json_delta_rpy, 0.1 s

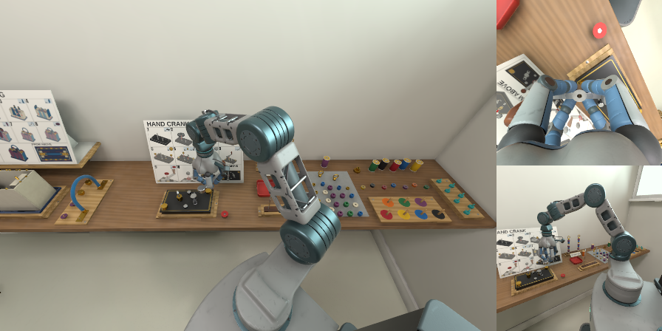R 497 -147 111, 1 0 -100, 57 82 0, 19, tips 0 -18 156, 19 0 157, 0 20 156, -19 0 157. Base. Head -43 45. Camera 0 107 743, 52 -48 -71, -68 -73 0

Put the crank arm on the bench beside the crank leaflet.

{"arm": {"position": {"x": -9.7, "y": -18.4, "z": -10.6}, "rotation": {"roll": 0.0, "pitch": 0.0, "yaw": -4.7}, "grip": 0.03}}
